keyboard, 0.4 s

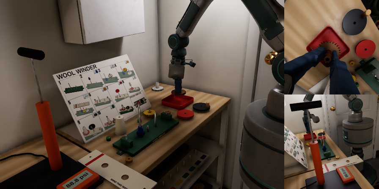R 161 434 1127, -1 100 0, -18 0 -98, 21. Base. Camera 517, -2 37 93, 100 6 0

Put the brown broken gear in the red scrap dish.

> f12 w1 x12
